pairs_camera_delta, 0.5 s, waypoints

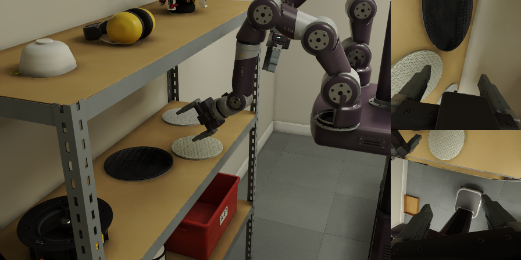R 262 -222 1602, -24 96 17, 0 -18 98, 94. L -22 -17 1513, -71 35 61, -51 -86 -10, 94. Camera 741, -2 -91 -42

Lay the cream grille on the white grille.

R: position x=+0 y=+0 z=+0 rotation rx=+0.0 ry=+0.0 rz=+0.1 | L: position x=+45 y=-86 z=+57 rotation rx=-0.4 ry=+24.1 rz=+10.6
